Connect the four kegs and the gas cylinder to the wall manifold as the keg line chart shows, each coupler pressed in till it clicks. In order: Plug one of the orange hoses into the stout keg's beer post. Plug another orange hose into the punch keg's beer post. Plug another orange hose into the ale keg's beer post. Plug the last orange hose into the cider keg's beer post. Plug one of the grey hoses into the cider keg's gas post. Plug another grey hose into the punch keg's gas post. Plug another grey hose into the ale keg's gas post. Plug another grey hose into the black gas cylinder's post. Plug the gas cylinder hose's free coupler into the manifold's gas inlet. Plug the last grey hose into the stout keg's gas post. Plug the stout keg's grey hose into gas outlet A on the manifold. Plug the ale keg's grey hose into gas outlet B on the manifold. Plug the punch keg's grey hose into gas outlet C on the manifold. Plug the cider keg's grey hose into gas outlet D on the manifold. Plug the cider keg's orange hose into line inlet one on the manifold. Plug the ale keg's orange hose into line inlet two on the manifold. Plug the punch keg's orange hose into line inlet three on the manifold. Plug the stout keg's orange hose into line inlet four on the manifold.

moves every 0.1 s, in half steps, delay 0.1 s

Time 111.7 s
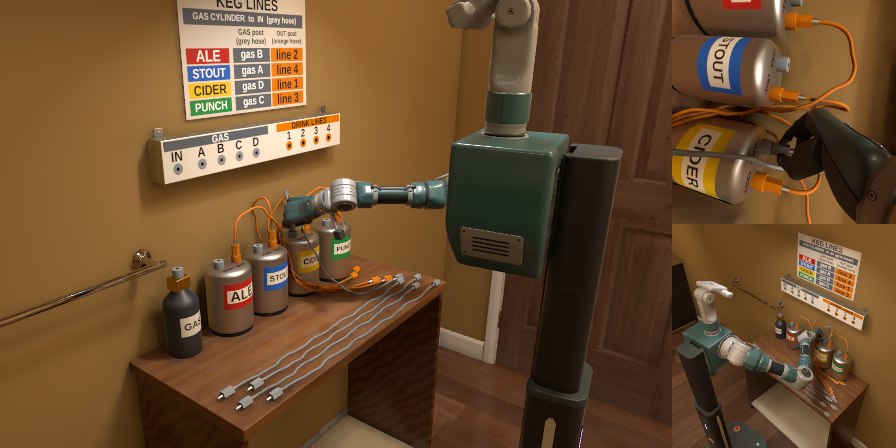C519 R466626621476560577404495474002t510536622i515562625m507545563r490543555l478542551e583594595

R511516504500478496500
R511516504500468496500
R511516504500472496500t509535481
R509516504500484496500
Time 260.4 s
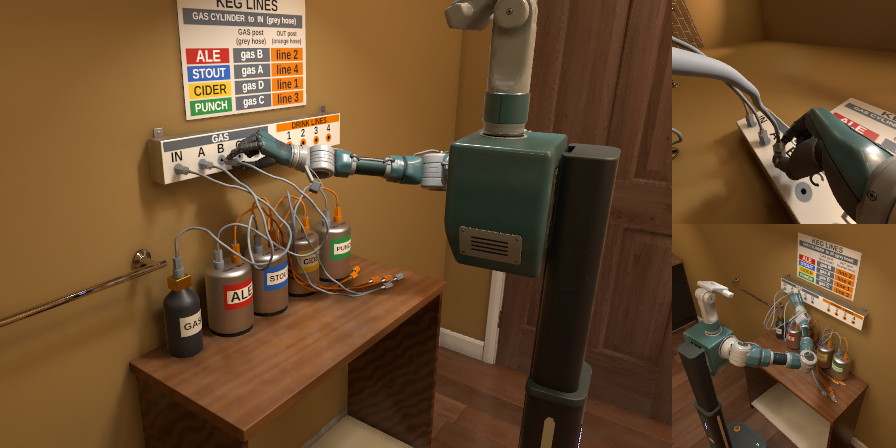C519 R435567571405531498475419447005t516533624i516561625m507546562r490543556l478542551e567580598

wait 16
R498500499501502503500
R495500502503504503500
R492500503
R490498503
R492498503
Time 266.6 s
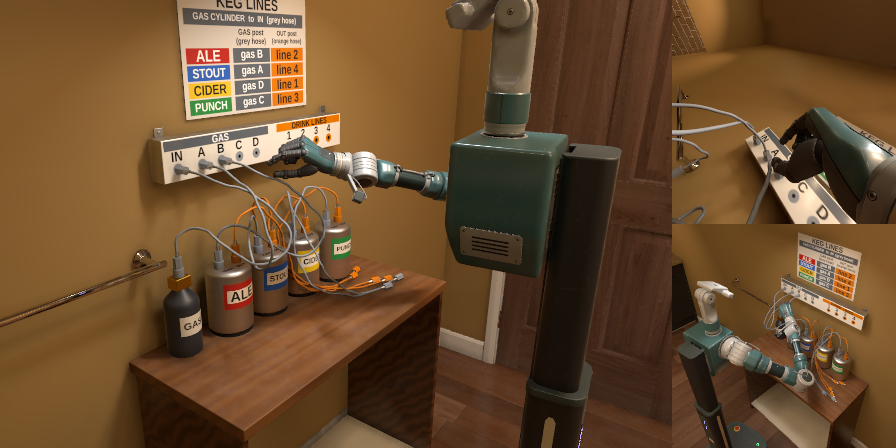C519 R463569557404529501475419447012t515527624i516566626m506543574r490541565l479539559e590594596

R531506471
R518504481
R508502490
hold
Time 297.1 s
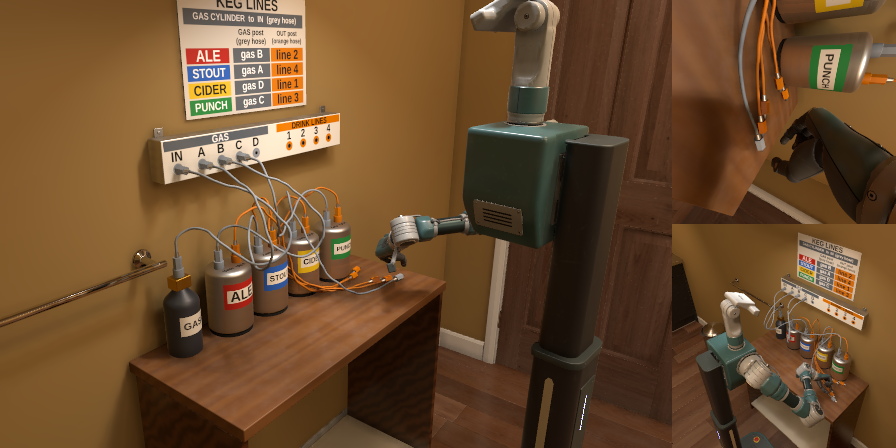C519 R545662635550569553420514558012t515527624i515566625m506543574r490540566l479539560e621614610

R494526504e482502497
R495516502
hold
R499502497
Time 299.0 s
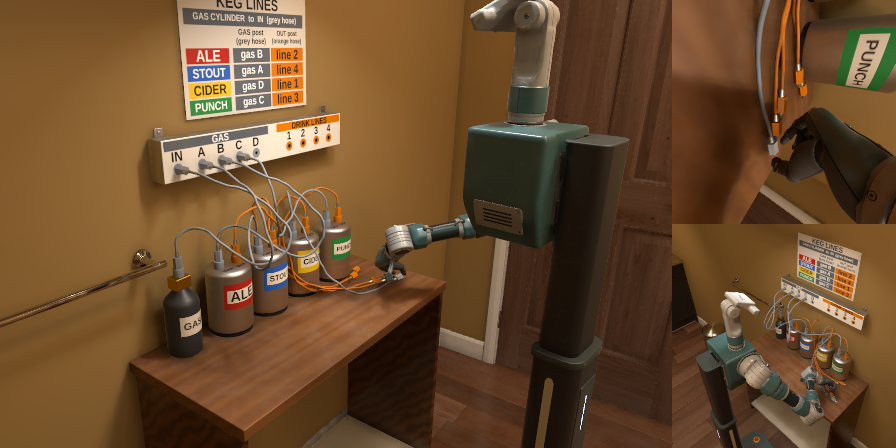C519 R546672641554567551421521557012t515527624i515566625m506543574r490540566l479539560e620614610

R511506489500500500500
R511504487
R510506491
R504510495
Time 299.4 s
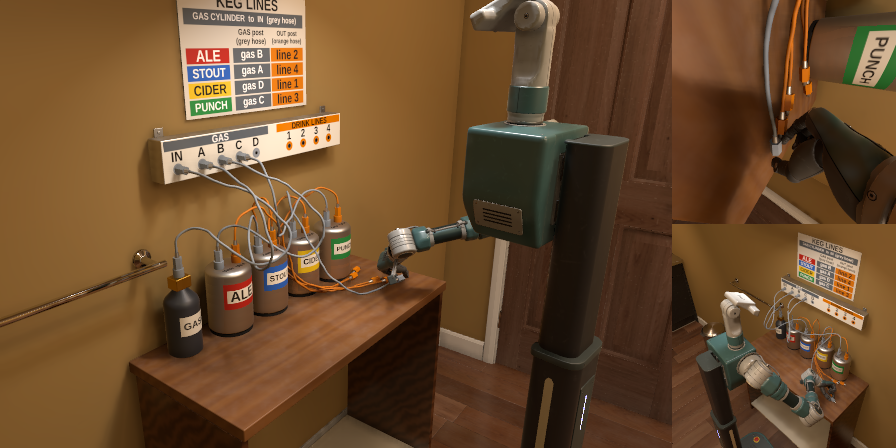C519 R548674641554567551420521557012t515527624i515567625m506543574r490540566l479539560e622614610

R500514500i501499500
R498518499i501500501
R499522497i500501501
R501526496i500503501
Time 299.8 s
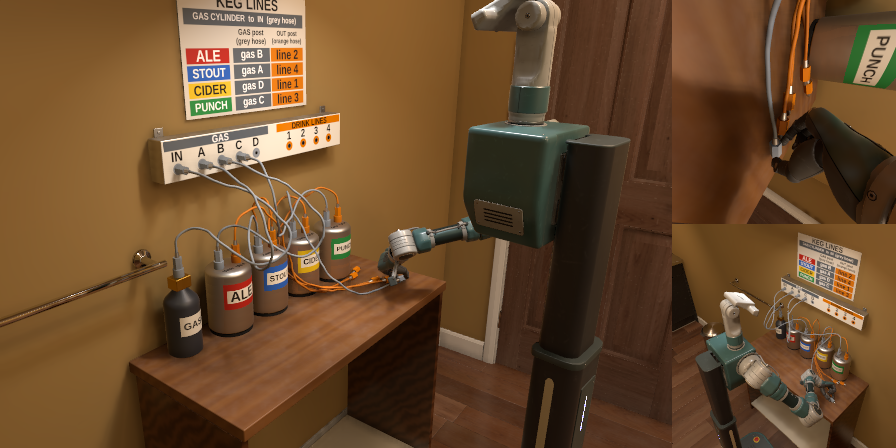C519 R548675641554567552420520557011t515527624i515563624m506543574r490540566l479539560e621614609

Ri500506501
Ri500508502
hold
Ri500510502
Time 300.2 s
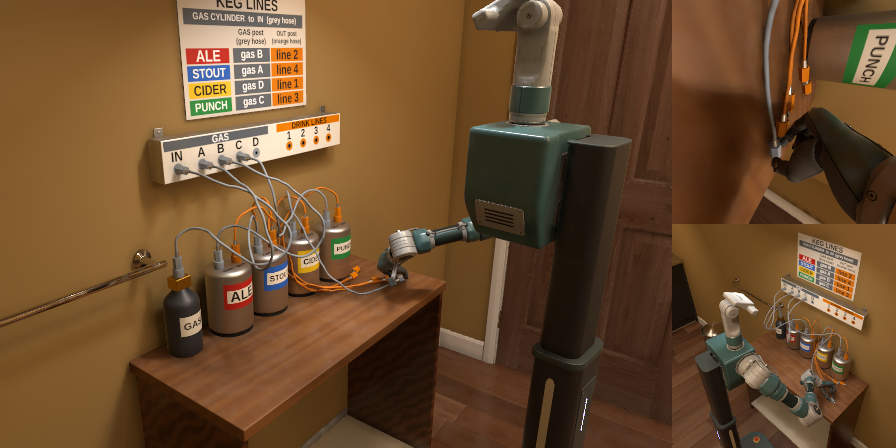C519 R548675641553567552420518557009t515527624i516561624m506543574r490540566l479539560e621615609

R503522493i500511502
R502508494
R501494496i500512502
R503492493i500511502
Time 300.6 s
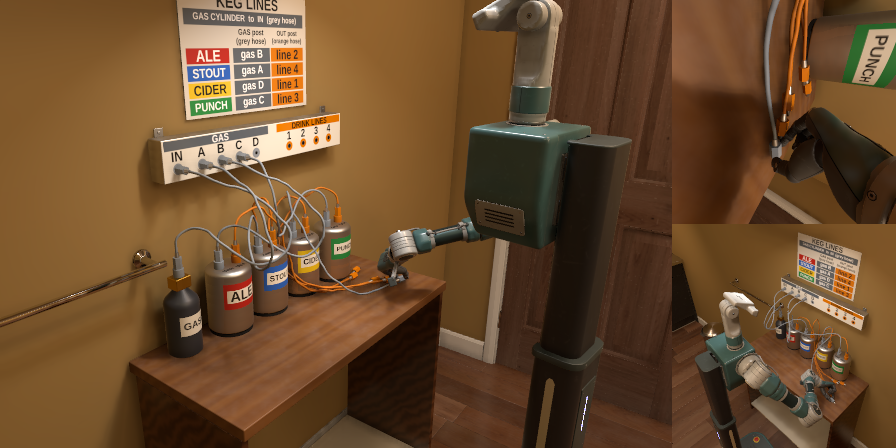C519 R548675641553567552420519557011t515527624i515563625m506543574r490540566l479539560e622615609

R509494488i500509501
R514498482i500504501
R515502478i500501500
R514506480i500497500
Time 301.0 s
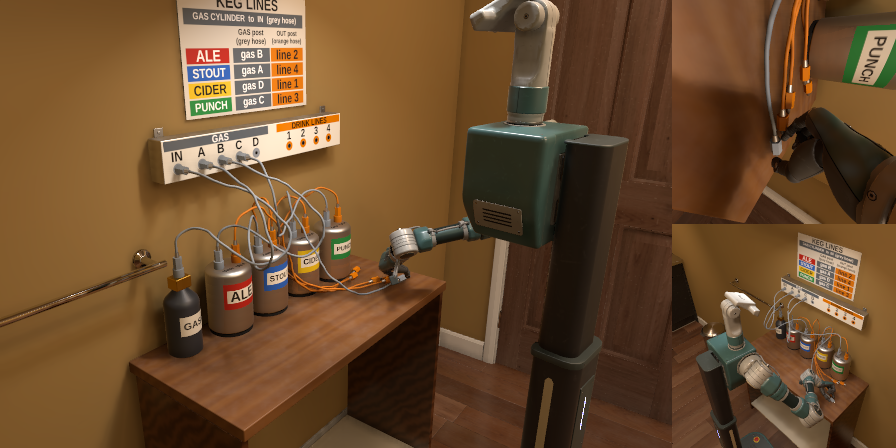C519 R550674639554567551420521557016t515527624i515575627m506543574r490540566l479539560e623614610

R513510484i500495499
R506514491i500495499
R499514497i500495499
R496512500i500496499
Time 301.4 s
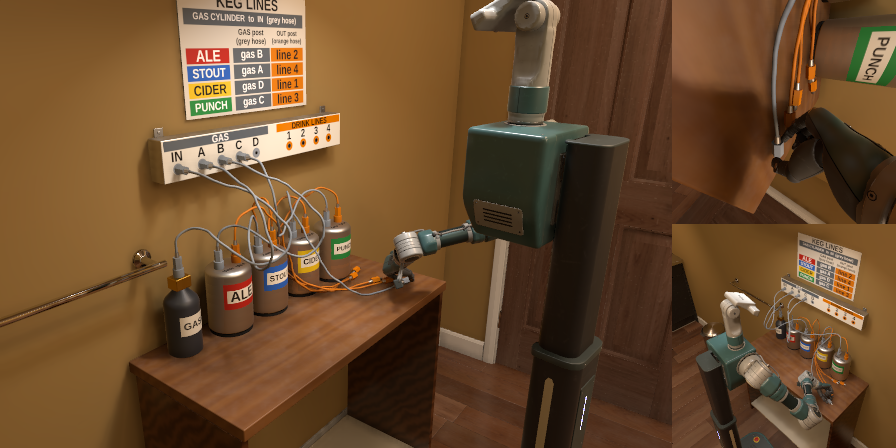C519 R552675636554567551420521557014t515527624i515570626m506543574r490540566l479539560e625615609

R498512499
R501510498e497498503
hold
hold
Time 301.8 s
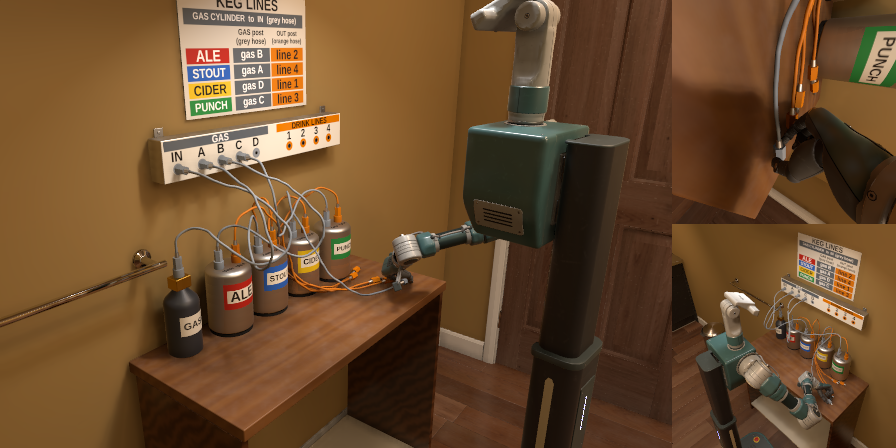C519 R551677637554566552420520557012t515527624i515566625m506543574r490540566l479539560e624615608

hold
hold
Rt500501500i500499501
Rt500504501i501497501
Rt500504500
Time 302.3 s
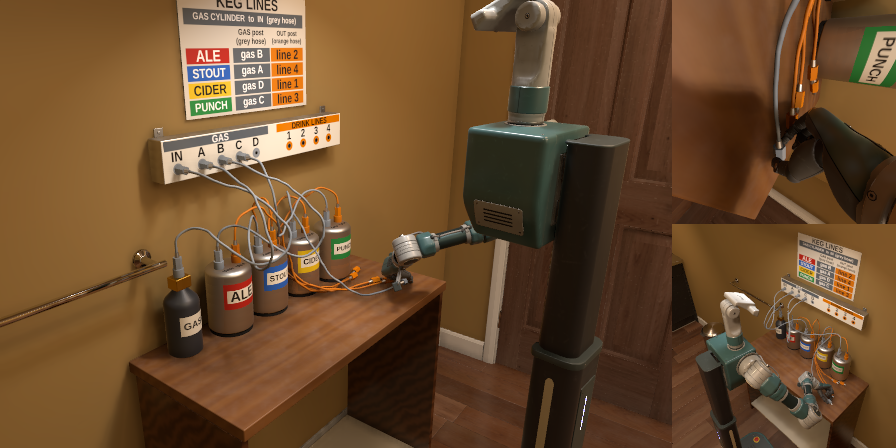C519 R551677637554566552420520557012t515527624i515566625m506543574r490540566l479539560e624615609

Rt500505500i501495500
Ri501494500
Rt500508498i501491498
Rt502523491i504476490m500501498r500500497l501501498
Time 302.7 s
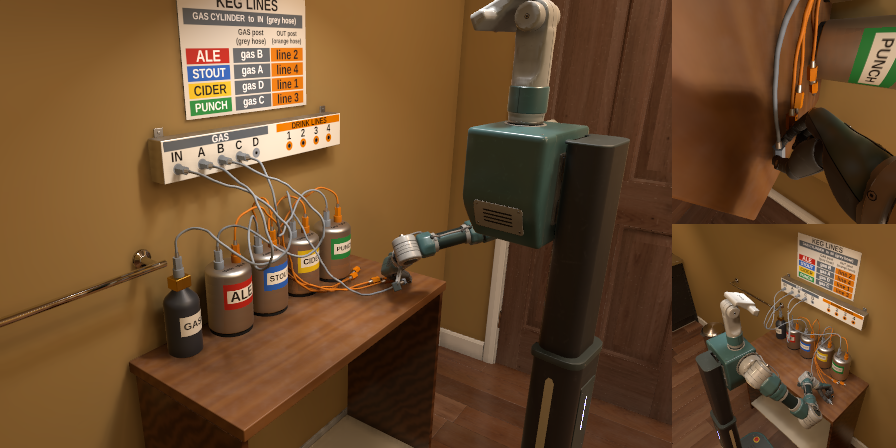C519 R551677637554567552420520557008t515531625i515563626m506543574r490540566l479539560e623615609

R507510494t505537482i508463480m500500497l501500497
Rt506540479i509461477m500500497r500500497l501500497
Rm500500497r500500497l501500497
Rm500500497r500500497
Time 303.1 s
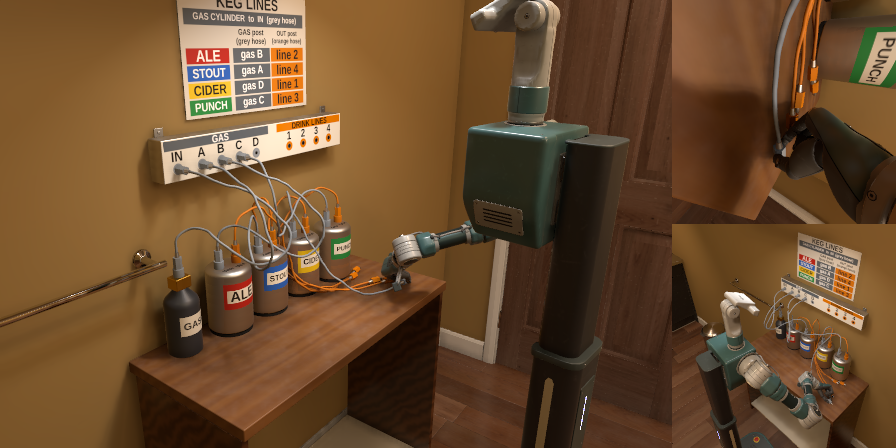C519 R551677637554567552420520557003t515534624i515561625m506543571r490540563l479539557e624615609

R505504493m500500497r500500497l500500498
R505500493m500500497r500500497l500500498
R502490494
R498474493m500500497r500501497l500501498
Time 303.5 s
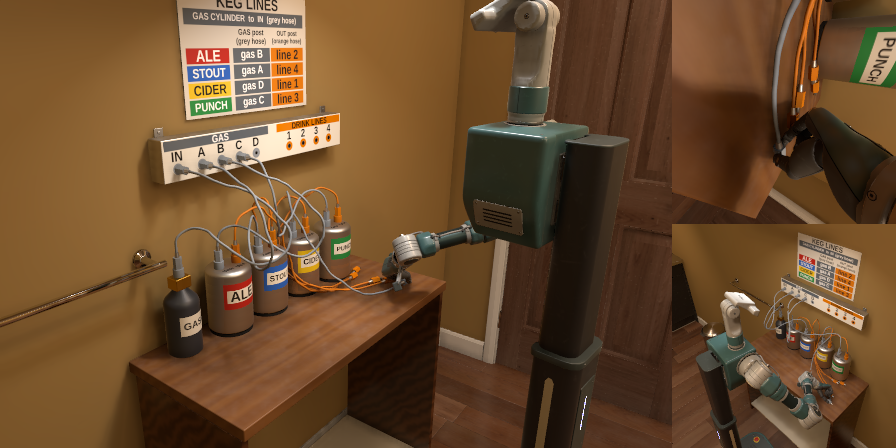C519 R551677637554567551420521557003t515534624i516560625m506544567r490540560l479539554e624615609

R493454491499498502500t504537481i507465480m500500497l500501498
R488440487498494506500t503530487i506471487m500500497r500501497l500501498
R483426483497488512500t502522491i504479491m500500497l500501498
R478418479498484516500t502519493i503482493m500501498r500501498
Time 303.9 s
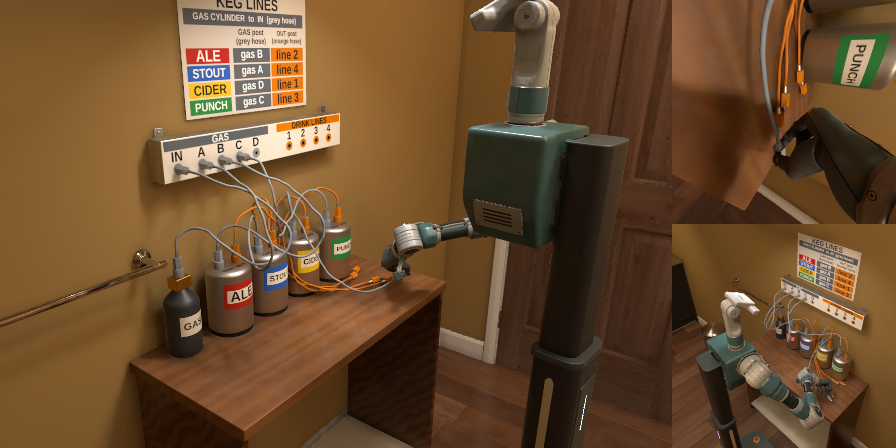C519 R550667635551569552418520554004t516533624i516560625m507544564r490541557l478540551e625613610

R472412472496480520500l500501499e523470524
R469410470495476524500t502524491i503478491r499502500l500501500e523468524
R467406470496476526500t502522492i504480492e523468522
R467406470496476526500t503526490i505476490
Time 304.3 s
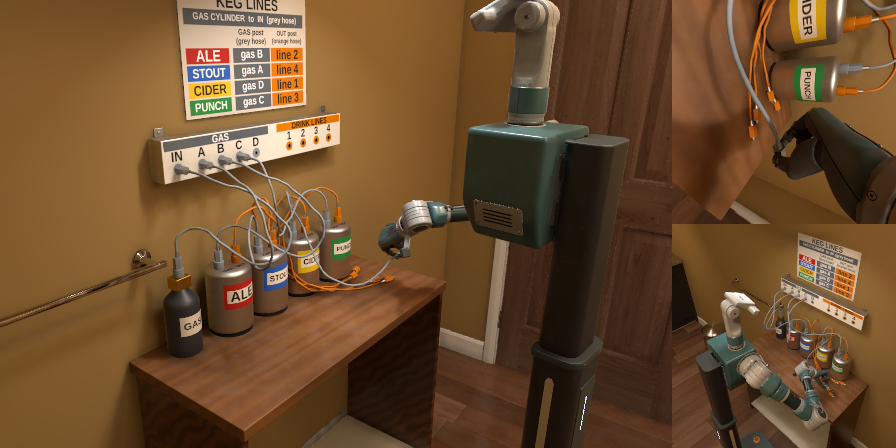C519 R543649630531577556409507540005t516532624i516560625m507545562r490543556l478542550e630608615

R468408468494474526500t503525490i504477490
R467408470494474526500t503526489
R465410469496474526500t502522492i503480492
R462414466496474526500t504520493i495481492
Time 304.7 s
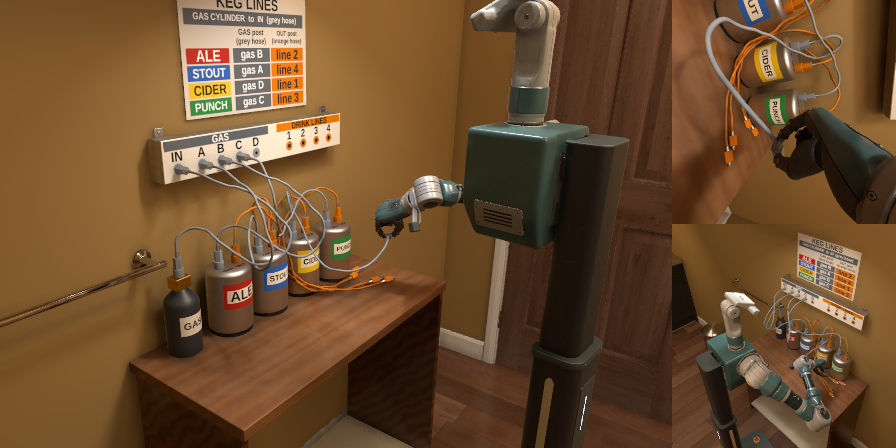C519 R535630624506582557403491523003t513534623i525559625m507545562r489543556l478542551e634602618

R457418462496474526500t508520493i495480491
R452422459494474526500t509519493i500482493e495480513
R447430455494474526500i503483494e487486510
R445432455495474528500t503523492i503481493e482492508
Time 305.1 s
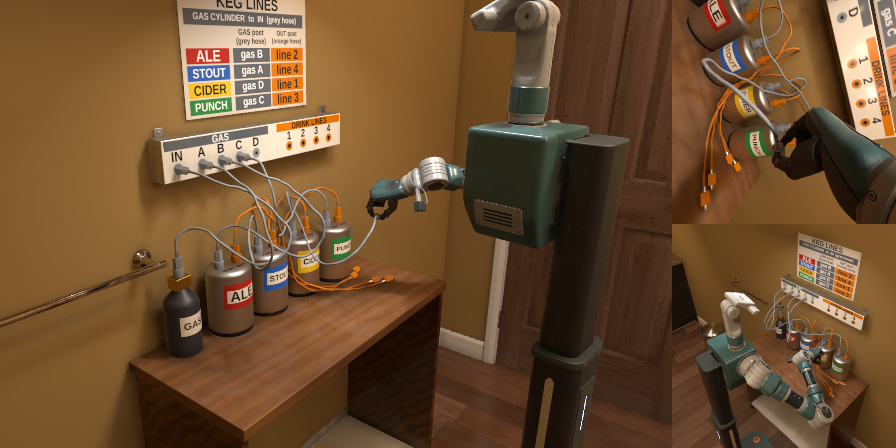C519 R525614616480583553404473506005t517532624i516560625m507545562r489543556l478542551e633598621

R442436451495474528500t501521492i503482493e479500505
R442436451495474528500t501522492i504481493
R441438449494474526500t501521493i503482493
R442438451494474526500t501522492i503480492
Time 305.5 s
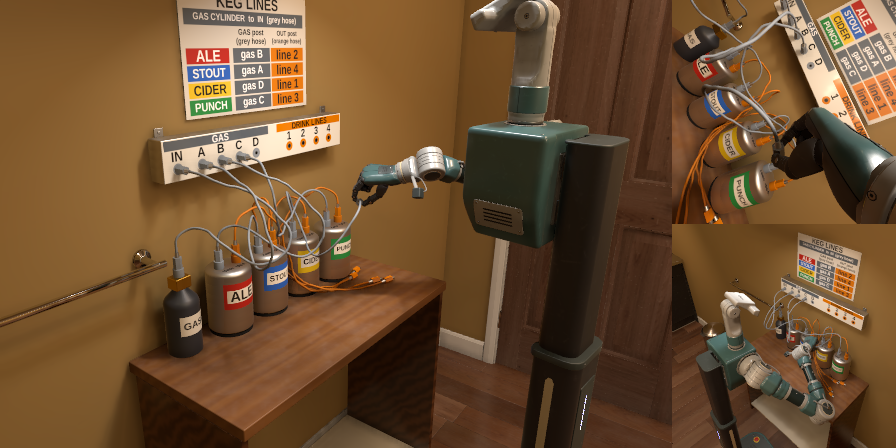C519 R513600607455578544411455489005t518533624i517561625m507545562r489543556l478542551e628598622

R440438450495474528500t501520493i502481493
R440438450495474528500t501522492i504480493
R439440452496474526500t501526489i504476490
R439440454496474526500t501525490i503477490
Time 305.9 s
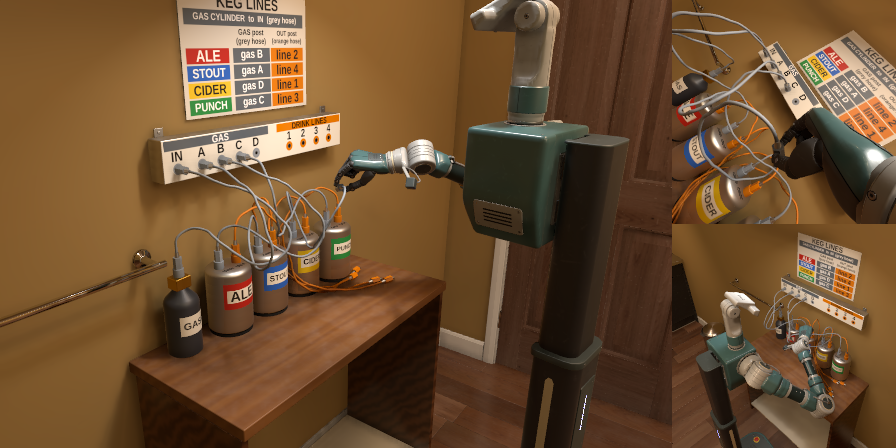C519 R499587596435569531424439476005t517533624i517561625m507545562r489543556l478542551e619599622

R434444459495474528500t502521492i500479491
R430448464493474528500t507525490i495475488
R424454474493474528500t513527488i494472485
R419460483496474526500t515532485i503469484
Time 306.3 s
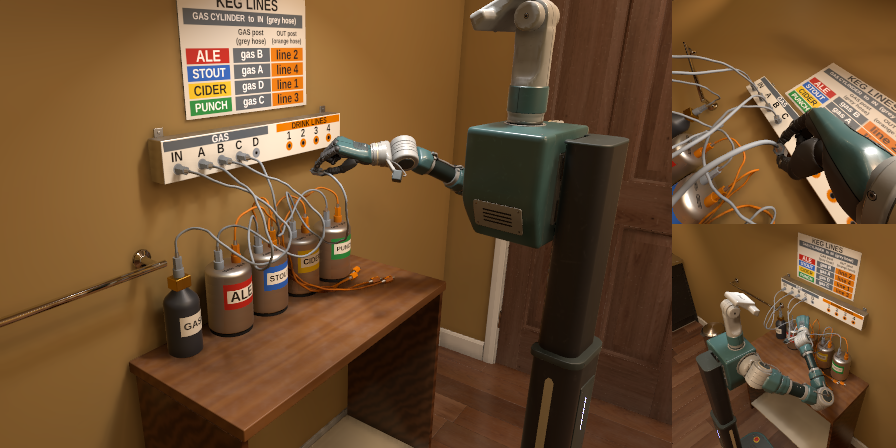C519 R485576588419556515442426466004t510533624i517559625m507545562r489543556l478542551e608599621

R416468495496474526500t513538480i507468482
R416474505495476524500t508542477i508465480
R422482517496482520500t503541478
R432486520499488514500t500539479
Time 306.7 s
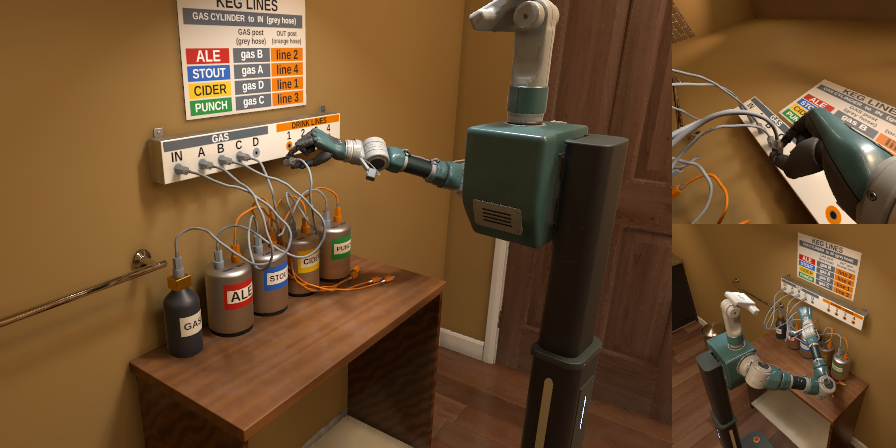C519 R467569588409541499463416461003t523534624i516559625m507545562r489543556l478542551e597592622

R449492521498492510500
R462494519t499537481i507467482
R477498515499498502500t499538480i508466481
R484498507t498537481i507467482
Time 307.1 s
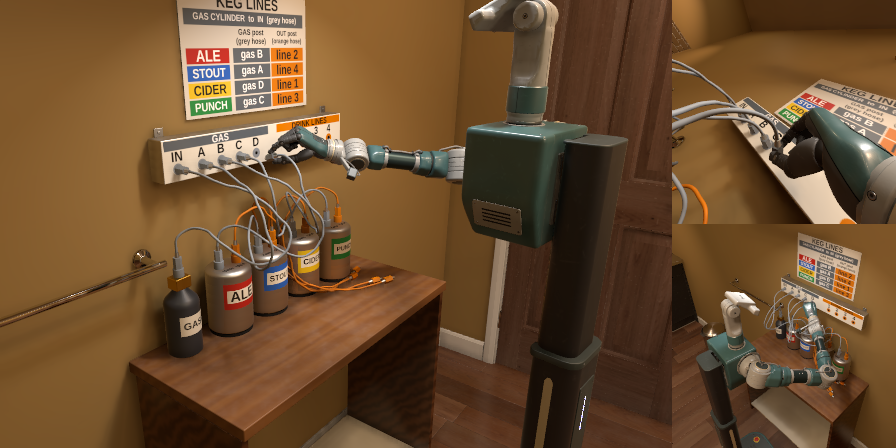C519 R457567593407536494470414460003t522534624i516559625m507545562r489543556l478542551e588582624

Rt497531486i505472487
Rt496524490i504479491r500501499
Rt496518493i503483493
Ri502482493
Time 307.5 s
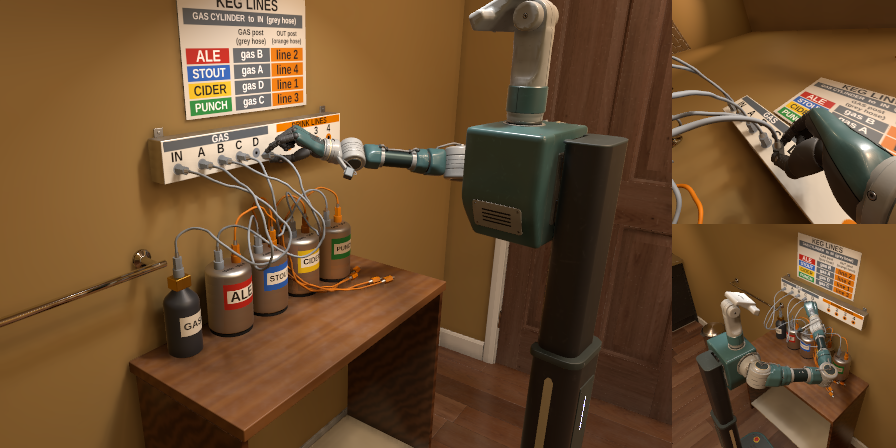C519 R455567593407536493470414460004t517534624i517561625m507545562r490544556l478542551e587580624

Rt502518494
Rt504519493
hold
R500500496
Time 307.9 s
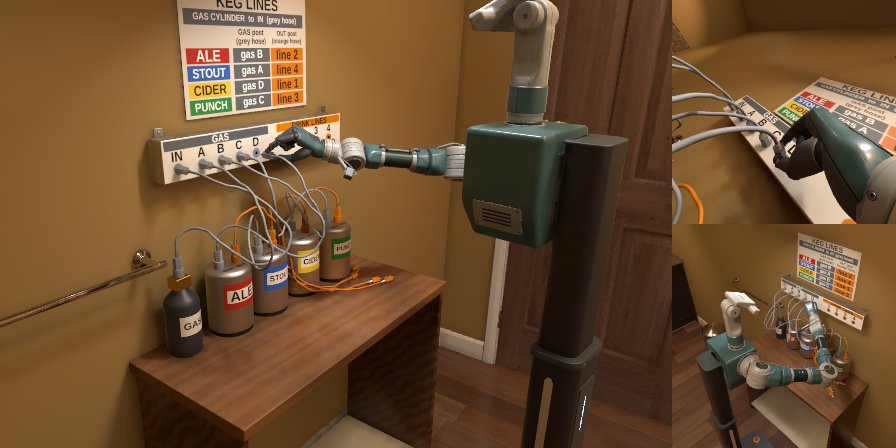C519 R455567593407536493470414460005t515533624i516560625m507545562r490544555l478542551e587580624

hold
hold
hold
hold
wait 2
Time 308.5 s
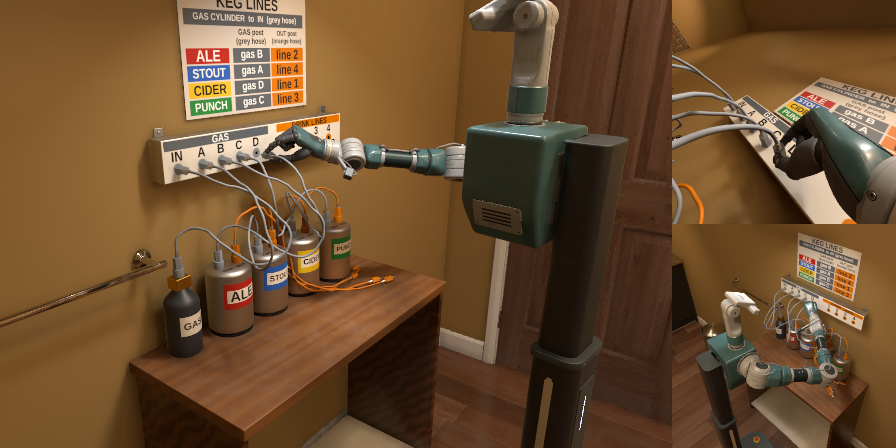C519 R455568593407536493470414460005t515533624i516560625m507545562r490544555l478542551e587580624

hold
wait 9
Rt505520493r500499500
hold
hold
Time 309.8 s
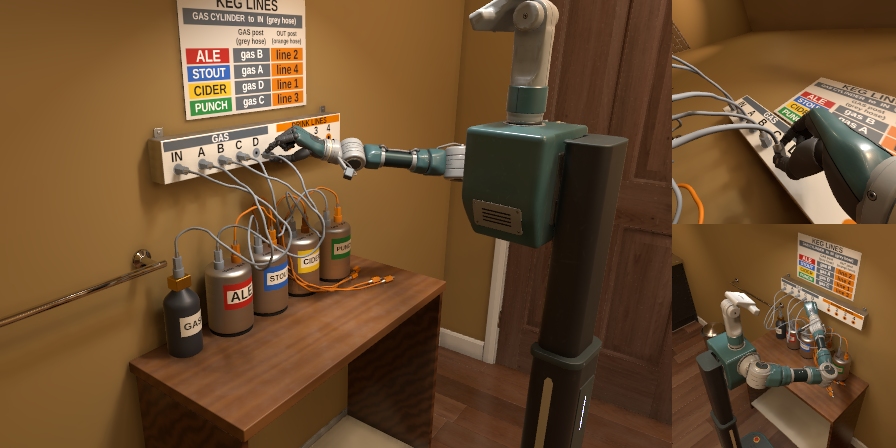C519 R455568593407536493470414460005t516533624i516560625m507545562r490544555l478542551e587580624

hold
hold
hold
hold
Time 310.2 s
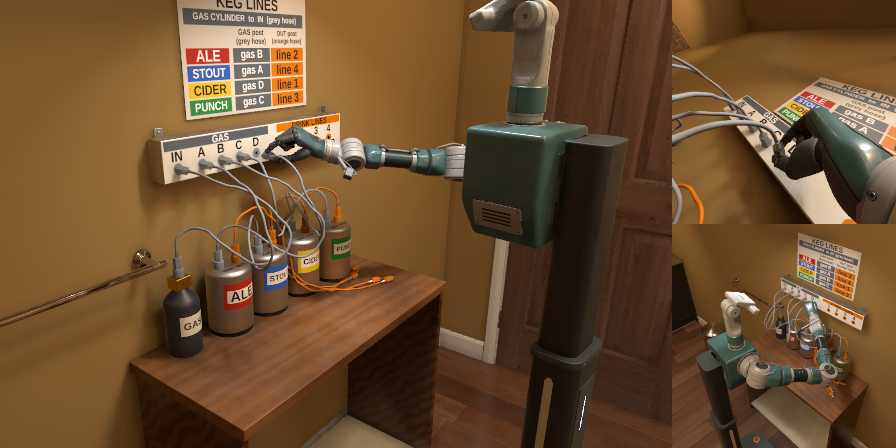C519 R455568593407536493470414460005t517533624i516560625m507545562r490543556l478542551e587580624

Rt502520493
hold
hold
hold
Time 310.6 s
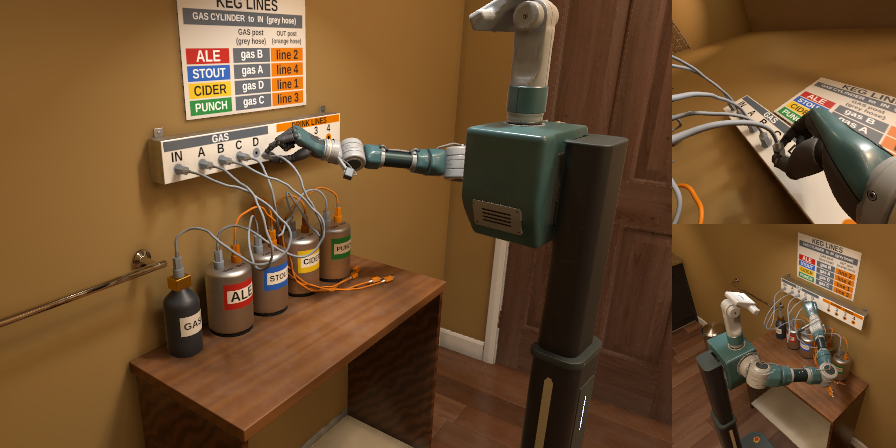C519 R455568593407536493470414460005t517533624i516560625m507545562r490543556l478542551e587580624

hold
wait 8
Rt501519493
hold
hold
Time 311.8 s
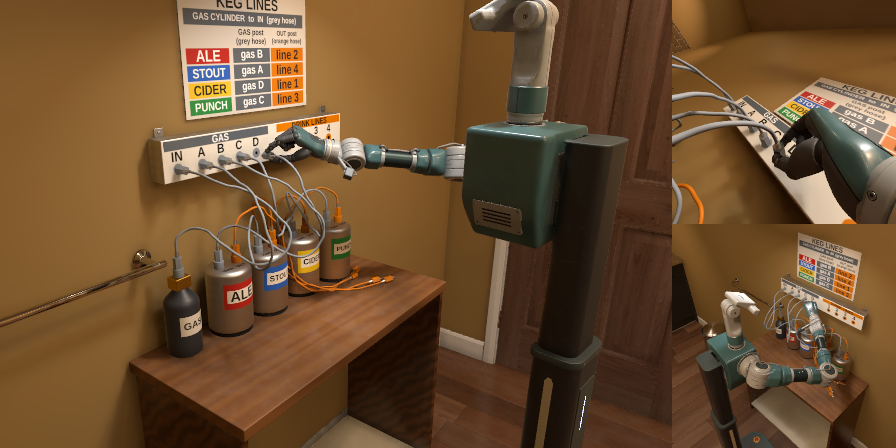C519 R455568593407536493470414460005t516533624i516560625m507545562r490543556l478542551e587580624

hold
hold
hold
hold
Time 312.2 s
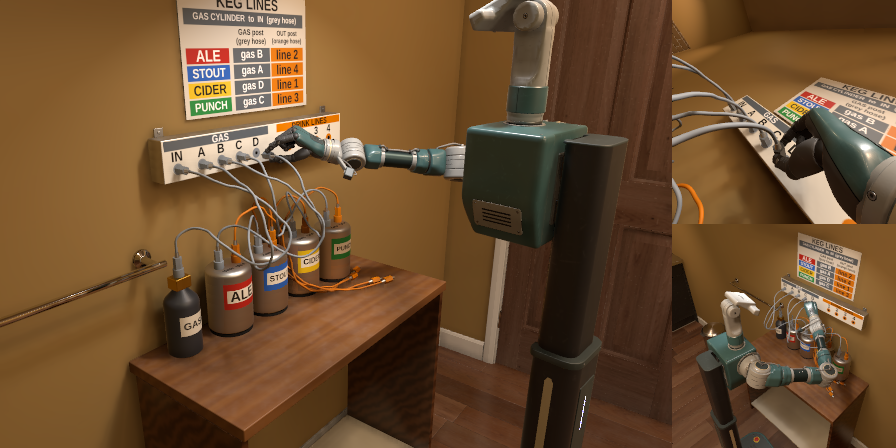C519 R455568593407536493470414460005t516533624i516560625m507545562r490543556l478542551e587580624

hold
hold
hold
hold
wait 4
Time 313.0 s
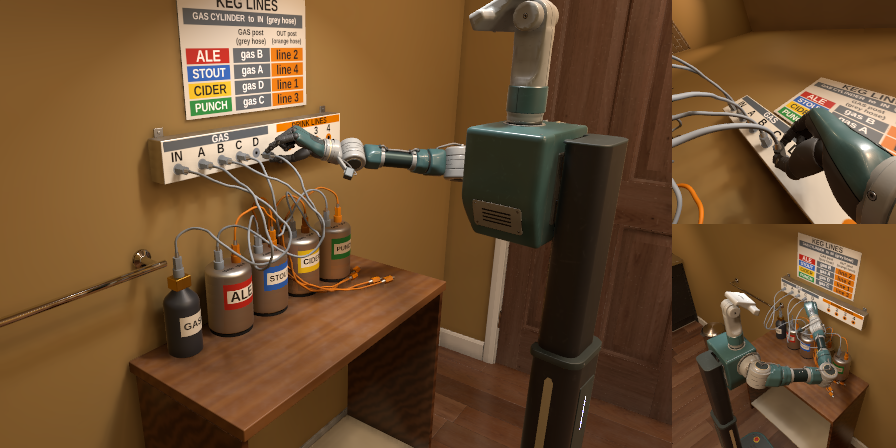C519 R455568593407536493470414460005t515533624i516560625m507545562r490543556l478542551e587580624

hold
hold
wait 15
Rt504519493
hold
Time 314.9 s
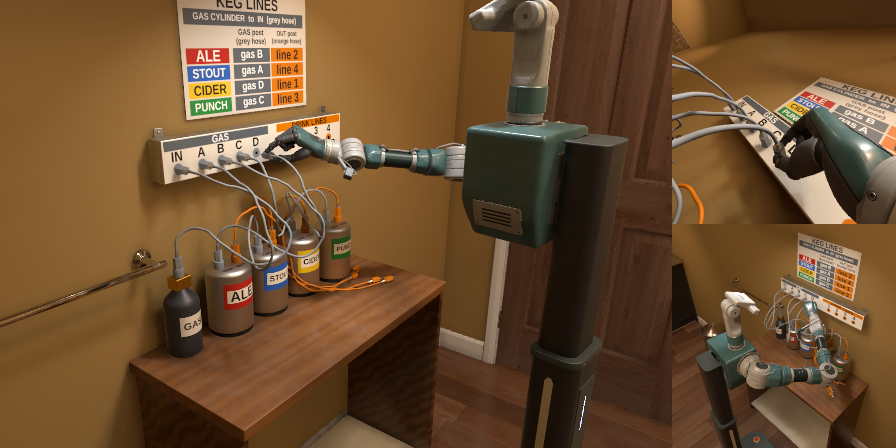C519 R455568593407536493470414460005t515533624i516560625m507545562r490543556l478542551e587580624

hold
hold
R496498499503498503500
R493498502504496506500
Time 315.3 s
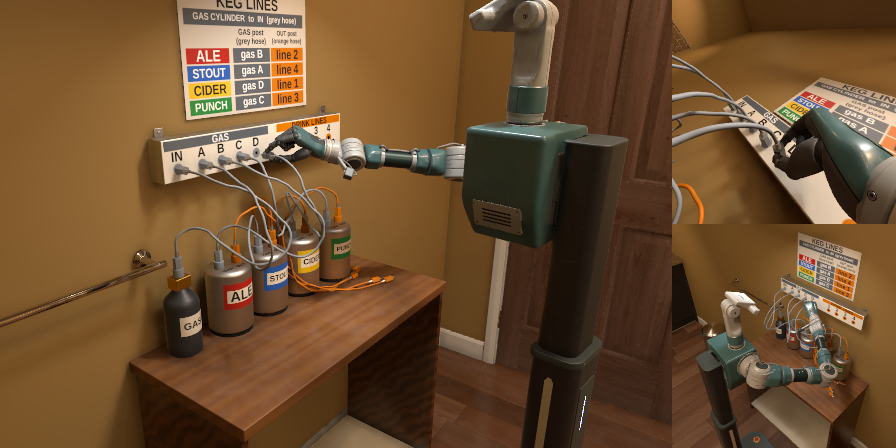C519 R455568593407536493470414460005t516533624i516560625m507545562r490543556l478542551e587580624

R490498503504494506500
R491498501504496506500
R496496500505498504500
R499500497t503521492i504480492
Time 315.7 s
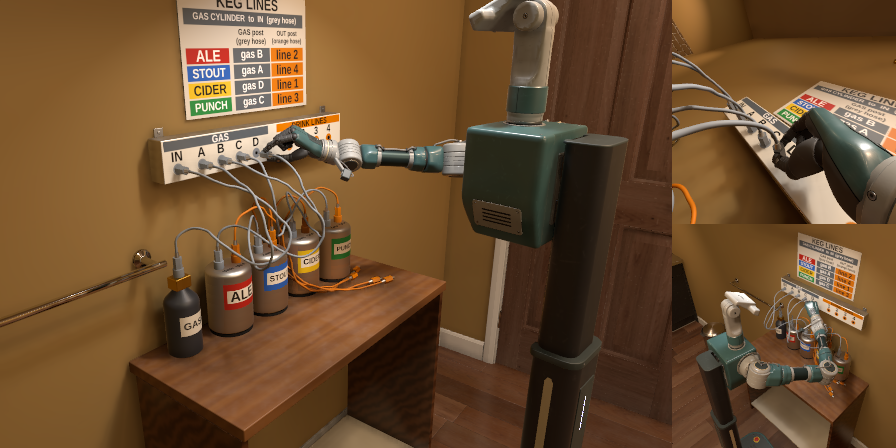C519 R454567594406532491475414456005t516533624i516560625m507545562r490543556l478542551e585577624

Rt503519493i503482493
hold
hold
hold
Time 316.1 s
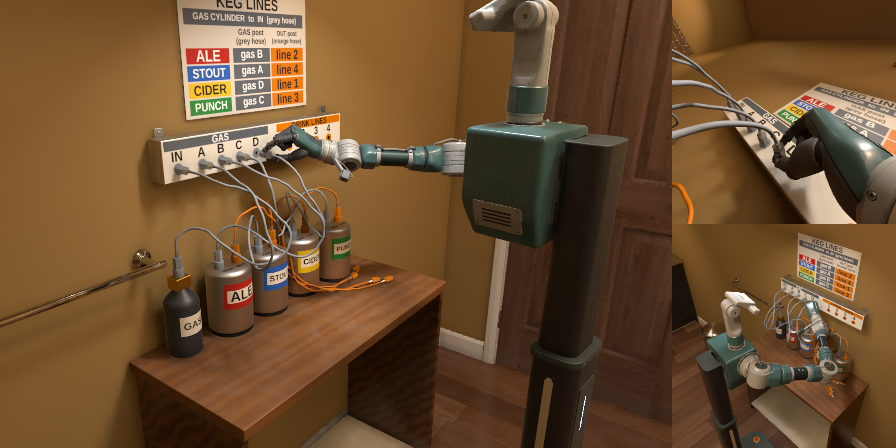C519 R453567595405531491476414455005t516533624i516560625m507545562r490543556l478542551e585577624

hold
hold
hold
hold
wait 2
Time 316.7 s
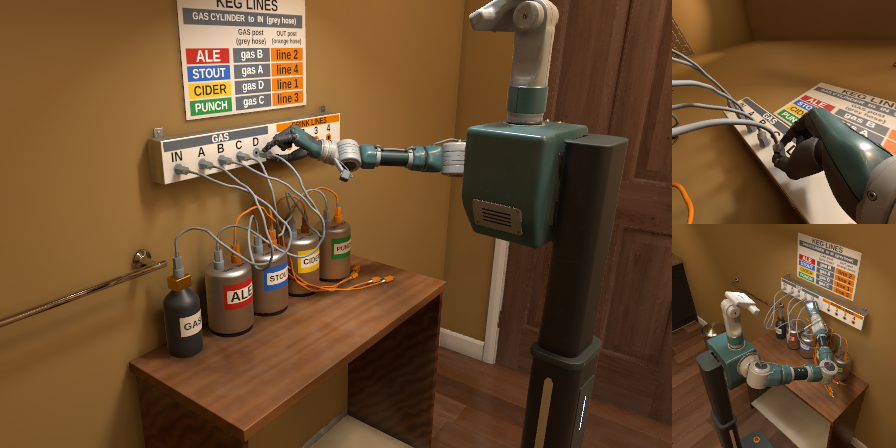C519 R453567595405531491475414455005t517533624i516560625m507545562r490543556l478542551e585577624

hold
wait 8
Rt501519493
hold
hold
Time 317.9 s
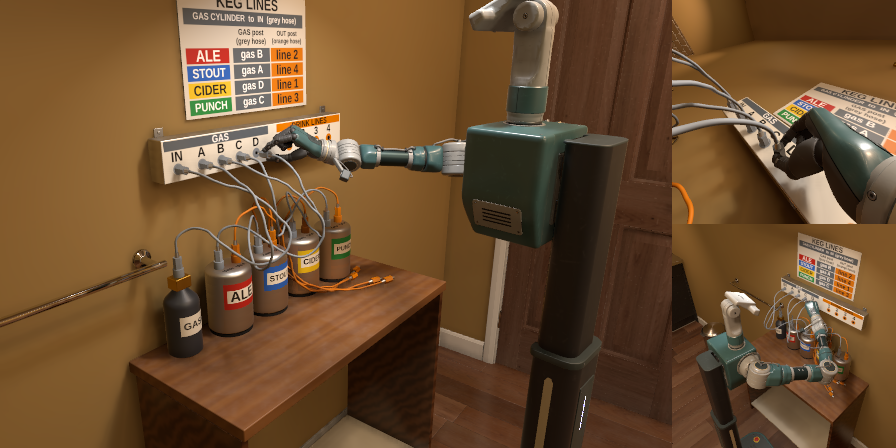C519 R453567595405531491475414455005t516533624i516560625m507545562r490543556l478542551e585577624

hold
hold
hold
hold
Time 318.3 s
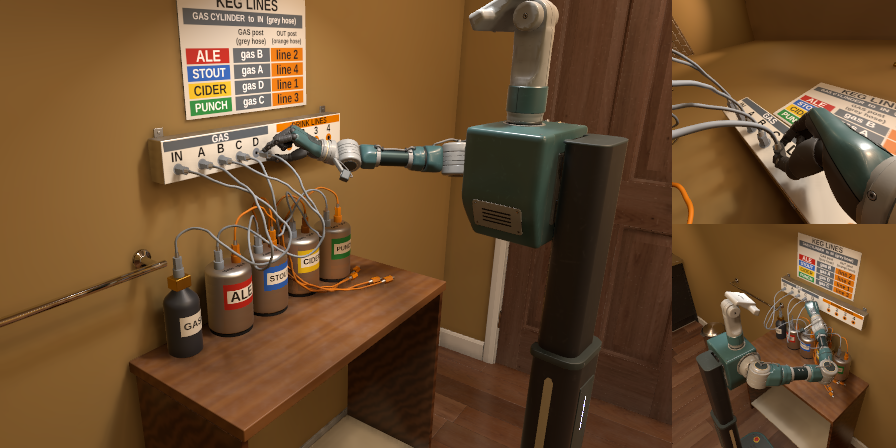C519 R453567595405531491475414455005t516533624i516560625m507545562r490543556l478542551e585577624

R496500499501498503500
R493500502502498505500
R492500503503498503500
R492498503
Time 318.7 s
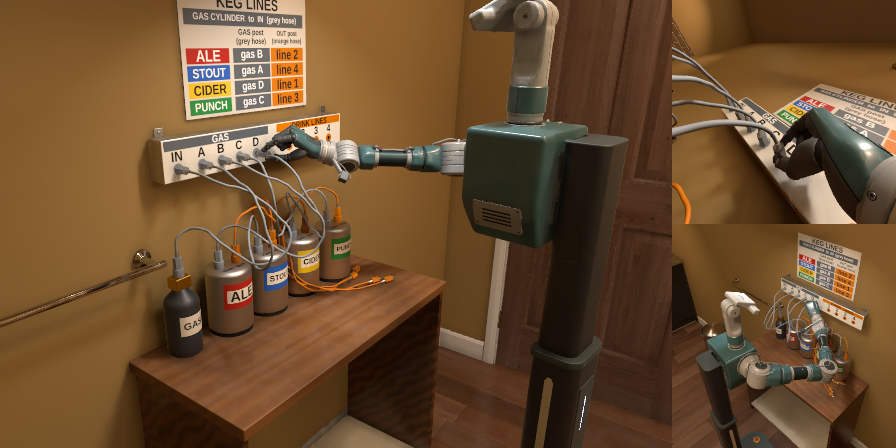C519 R452567595405529491478414454005t515533624i516560625m507545562r490543556l478542551e584577624

R492498503
R492500503
R491502505t503524491i504478491
R490502504t503528489i505475489
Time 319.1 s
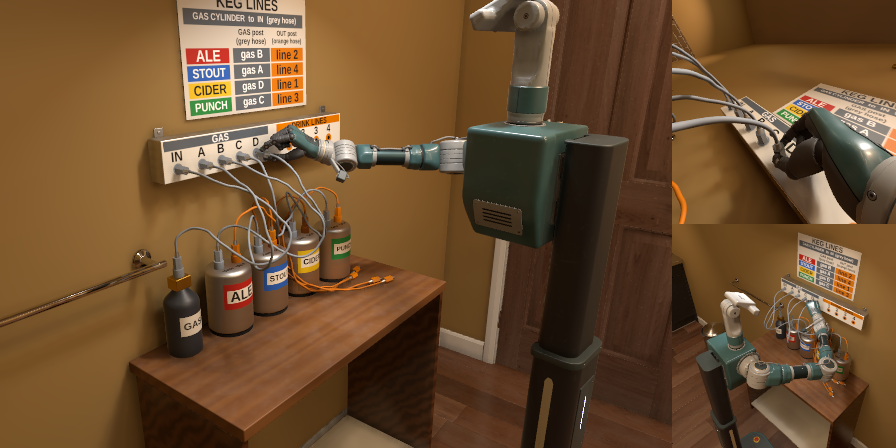C519 R451567596405529490478414454005t516533624i516560625m507545562r490543556l478542551e583575624

Rt504531486i506471486
Rt504535483i507467483
Rt504538480i508464480
Rt504539479i508463478
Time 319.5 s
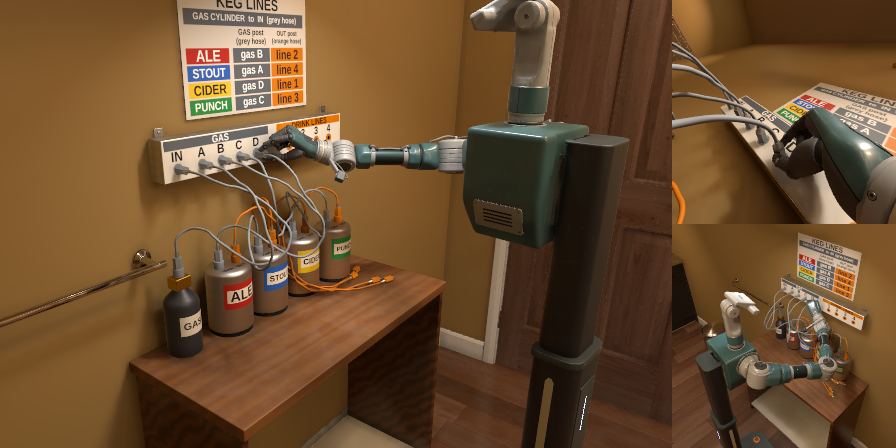C519 R451567597405529490478414454004t517534624i516560625m507545562r490543556l478542551e582575623

R495502502
R493502506
R490502509
R487504510
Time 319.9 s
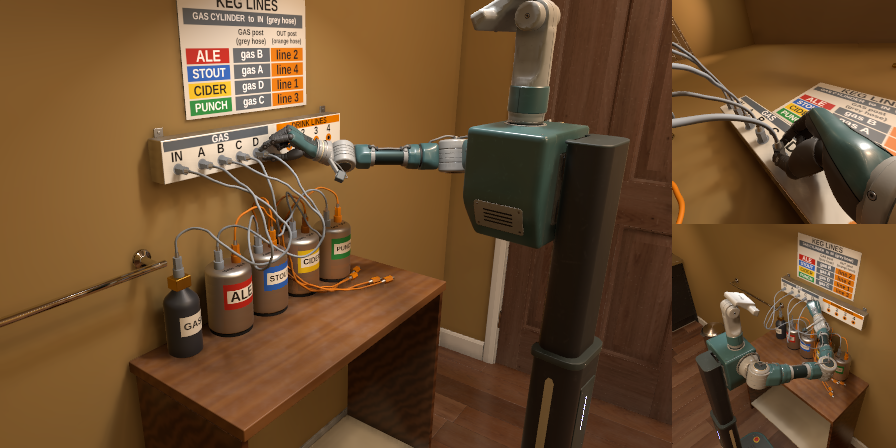C519 R450567597405529490479414454003t517534624i516560625m507545562r490543556l478542551e581574623

R484506513
R481506516
R480508518
hold
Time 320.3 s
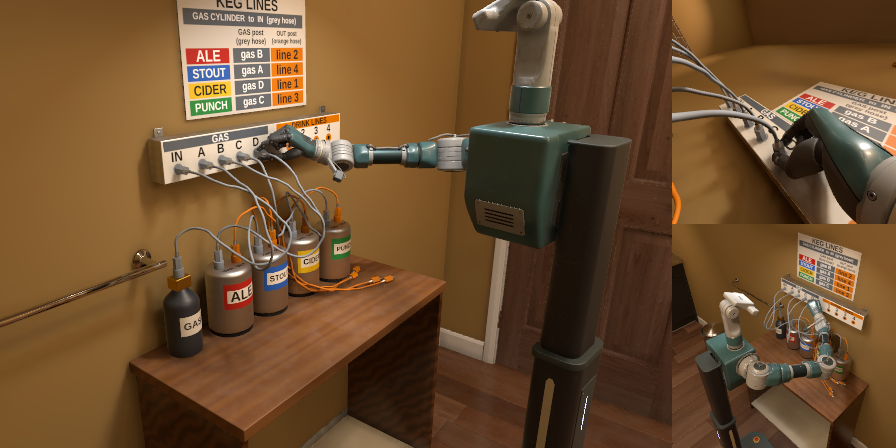C519 R449567598405529489479414453003t518535624i516560625m507545562r490543556l478542551e580573623

hold
R487506510t501530486i505470485
R491506507t500511497i501489497
R492504503t500499500i500501500
R496502500t500499500
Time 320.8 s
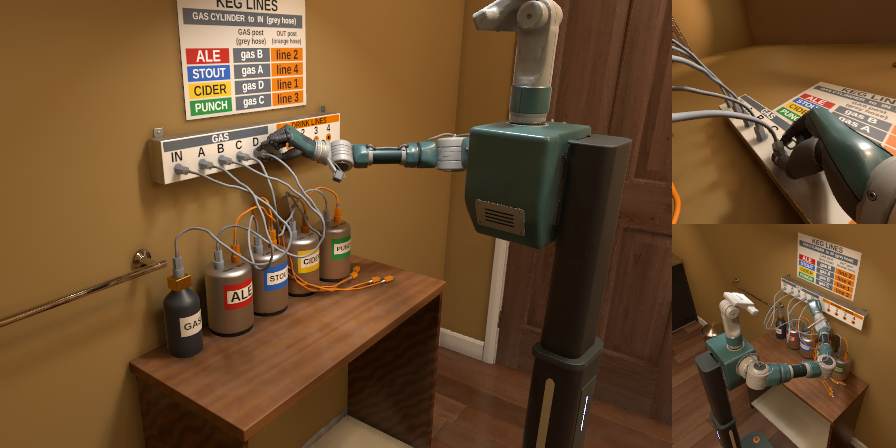C519 R449567598405529489479414453004t519534624i516561625m507545562r490543556l478542551e580573623

R500500496t499498500i500501500
R508496490t499498500i500501500
R516494491t500496500i500502500
R524492492i500502499
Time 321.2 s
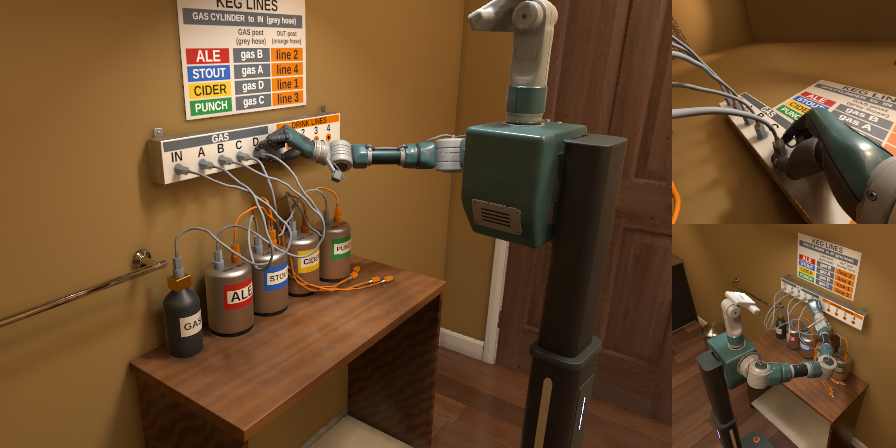C519 R448568598405530490478414454007t518532624i516564626m507545562r490543556l478542551e580574623

R535490494t500497500i500501500m500499502r500499502l500499501
R549488491501500496500t498498500m500499506r500499504l500498504
R564492485501500492500t497498500i499500500r500497504l501497504
R576494476501498487500i499500500m500500506r500499505l501499505
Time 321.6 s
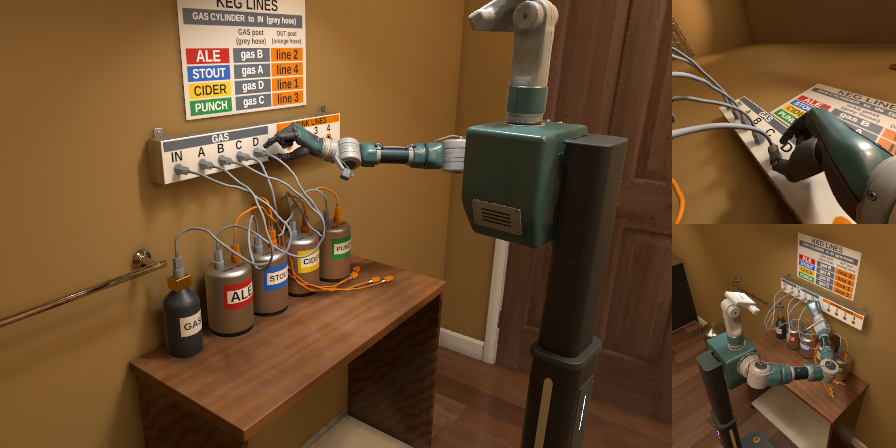C519 R456566598405531491477415453011t518529624i516566625m507544565r490542557l478541552e587575626

R585500465502498484500t498499501m500500502
R590502458504500480500m500500502r500500502l501500502
R592506453504500478500m500500502r500500502l500500502
R591508454505502476500r500500502
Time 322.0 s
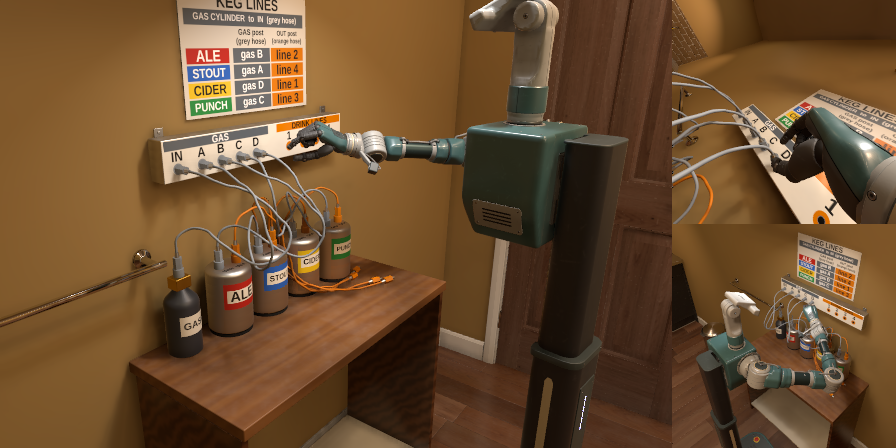C519 R473566592409541491468418452013t515527624i515566625m507544569r490541562l478539557e602573631

R587514466507506477500m500500502r500500502l500500502
R581520480507510477500m499500502r500500502
R572530498505516476500m499500502l501500501
R565536515504520474500m500500502
